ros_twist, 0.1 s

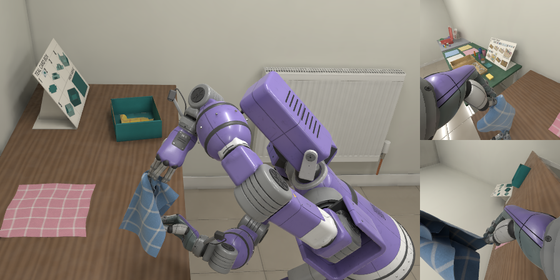R 554 19 155, 96 15 24, 15 -99 -1, 0, tips 13 42 125, 22 49 125, 2 48 126, -13 47 122. L 546 70 375, 40 -14 -90, -33 -94 0, 0, tips 17 -37 124, 22 -51 126, 8 -48 125, -13 -47 122. Base. Camera 520 969 1051, -10 -84 -54, -99 8 6

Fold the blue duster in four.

right_twist: {linear: {x: -0.001, y: -0.033, z: 0.016}, angular: {x: -0.14, y: 0.22, z: 0.18}}
right_gripper: {position: 0.000}
right_thumb: {thumb_x: 0.000, thumb_y: 0.000, thumb_z: 0.000}
right_index: {index_x: 0.000, index_y: 0.000, index_z: 0.000}
right_middle: {middle_x: 0.000, middle_y: 0.000, middle_z: 0.000}
right_ring: {ring_x: 0.000, ring_y: 0.000, ring_z: 0.000}
left_twist: {linear: {x: -0.002, y: 0.020, z: 0.000}, angular: {x: -0.07, y: -0.04, z: -0.18}}
left_gripper: {position: 0.000}
left_thumb: {thumb_x: 0.000, thumb_y: 0.000, thumb_z: 0.000}
left_index: {index_x: 0.000, index_y: 0.000, index_z: 0.000}
left_middle: {middle_x: 0.000, middle_y: 0.000, middle_z: 0.000}
left_ring: {ring_x: 0.000, ring_y: 0.000, ring_z: 0.000}
cmd_vel: {linear: {x: 0.000, y: 0.000}, angular: {z: 0.00}}
